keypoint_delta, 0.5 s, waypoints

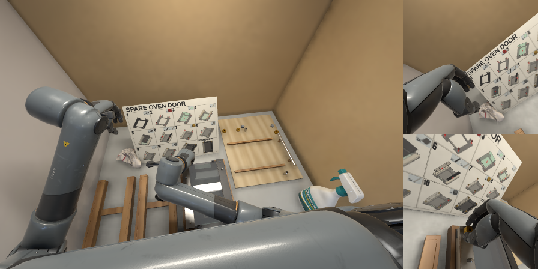R -78 655 292, 0 100 0, 37 -1 93, 14, tips 17 30 123, 25 62 125, 6 60 125, -14 43 56. L -303 427 338, 0 100 0, 14 0 -99, 35, tips 17 -21 123, 26 -72 125, 6 -73 125, -13 -40 66. Base. Camera 711, 0 82 57, 100 0 0

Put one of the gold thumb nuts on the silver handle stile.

R501504500497499496501499504t500497500i500502500m500502500r500500500 L500500500499500505501500496t500500500i500499499m500499500r500500500 B500500500
